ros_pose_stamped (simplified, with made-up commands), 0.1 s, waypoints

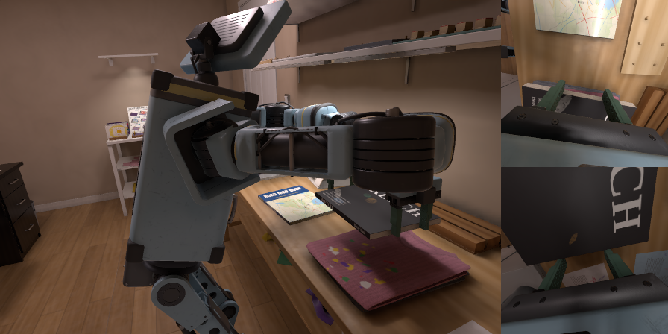R 450 -372 162, -1 -4 -100, 100 -6 0, 70. L 467 -83 161, 1 5 -100, 100 -6 1, 70. Base. Camera -77 -826 535, 28 91 -31, 94 -32 -7
right_pose: {position: {x: 0.4502, y: -0.3724, z: 0.1618}, orientation: {x: 0.728, y: 0.686, z: -0.017, w: 0.013}}
right_gripper: {position: 0.0699}
left_pose: {position: {x: 0.4667, y: -0.0831, z: 0.1608}, orientation: {x: -0.728, y: -0.686, z: -0.019, w: 0.013}}
left_gripper: {position: 0.0702}
base: {forward: 0.0000, left: 0.0000, turn_left: 0.000}

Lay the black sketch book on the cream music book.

right_pose: {position: {x: 0.4509, y: -0.3623, z: 0.1641}, orientation: {x: 0.723, y: 0.691, z: -0.009, w: 0.006}}
left_pose: {position: {x: 0.4636, y: -0.0913, z: 0.1628}, orientation: {x: -0.729, y: -0.684, z: -0.007, w: 0.002}}
left_gripper: {position: 0.0705}
base: {forward: 0.0001, left: 0.0097, turn_left: 0.012}
